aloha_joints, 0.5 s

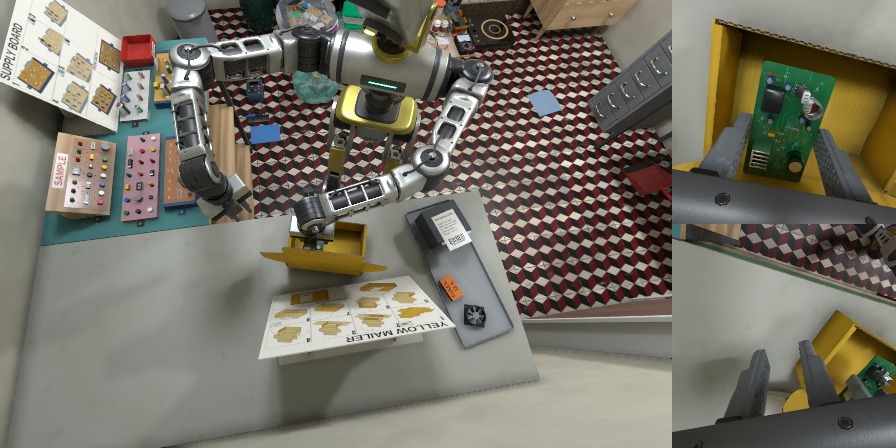R joints 110 50 -106 81 110 -89 -22, 501 -285 188, -2 14 -99, -78 61 10, 28. L joints 93 -11 -95 47 96 -88 66, 505 -90 111, -1 0 -100, -13 99 0, 57. Torso joints 402. Base. Camera 722 1 935, -32 -5 -95, -23 97 3
[1.620, -0.199, -1.656, 0.821, 1.674, -1.539, 1.144, 0.52, 1.924, 0.876, -1.850, 1.421, 1.920, -1.547, -0.385, 0.26, 0.402, 0.000, 0.000, 0.000]

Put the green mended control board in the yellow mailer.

[1.616, -0.241, -1.652, 0.760, 1.668, -1.540, 1.120, 0.50, 1.925, 0.876, -1.849, 1.421, 1.920, -1.547, -0.385, 0.26, 0.403, 0.000, 0.000, 0.000]
